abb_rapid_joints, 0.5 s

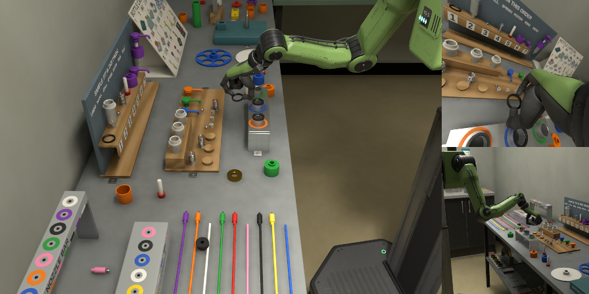R joints 2 26 110 -85 47, 471 -346 128, -1 0 -100, 75 -66 0, 18, tips 17 23 106, 17 69 108, 6 44 65, -10 42 57. Torso joints 815. Base. Camera 691 798 857, -11 -78 -62, -99 16 -3
MoveAbsJ [1.6,26.1,110.0,-84.9,46.8], vmax, fine, tool0;
g_MoveTo 18.4;
Set_thumb [16.7,23.2,106.5];
Set_index [17.0,69.1,107.7];
Set_middle [6.1,44.3,64.8];
Set_ring [-10.2,42.3,57.1];
Set_torso [814.8];
Set_base [0.0,0.0,0.0];

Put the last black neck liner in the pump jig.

MoveAbsJ [1.5,26.3,110.0,-84.8,46.9], vmax, fine, tool0;
g_MoveTo 14.5;
Set_thumb [16.4,24.8,105.4];
Set_index [18.1,65.0,106.8];
Set_ring [-10.1,41.5,57.6];
Set_base [-0.1,0.0,-11.6];
